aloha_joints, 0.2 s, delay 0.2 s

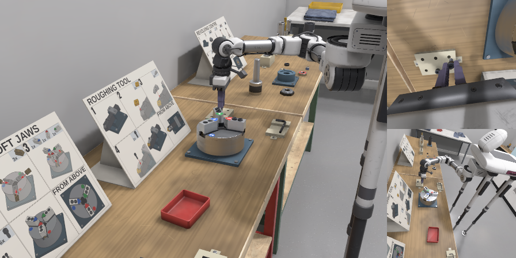R joints 69 89 -86 115 -90 94 -142, 677 -85 86, 0 0 -100, -16 99 0, 13. Torso joints 627. Base. Camera 165 1300 688, 37 -82 -43, -91 -41 -1
[1.197, 1.546, -1.497, 2.013, -1.563, 1.643, -2.483, 0.12, 0.627, 0.000, 0.000, 0.000]

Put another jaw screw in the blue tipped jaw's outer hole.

[1.071, 1.630, -1.377, 2.053, -1.430, 1.709, -2.546, 0.00, 0.627, 0.000, 0.000, 0.000]
